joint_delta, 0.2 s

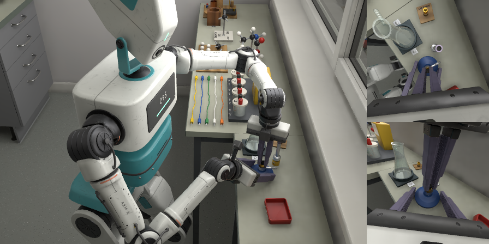R joints 27 12 -57 107 -155 52 6, 442 157 17, 43 74 -52, 86 -51 0, 82. L joints 79 39 -80 105 -97 95 150, 443 158 57, 0 0 -100, 100 -8 0, 11. Torso joints 310. Base. Camera 542 -867 967, -29 75 -60, 94 35 -1

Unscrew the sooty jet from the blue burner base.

R500500500500500500500490 L494499508500496505654511 B500500500
